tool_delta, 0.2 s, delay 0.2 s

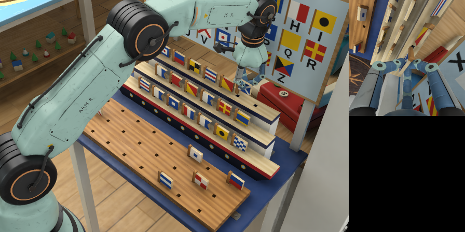R 226 753 932, 4 100 5, 68 -6 73, 3, tips 0 -13 146, 5 6 143, -6 5 143. Base. Camera 1733, 2 69 72, 100 -2 0

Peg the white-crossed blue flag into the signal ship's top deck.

R502509504499500500503t500519489i483488486m517488487 B500500500
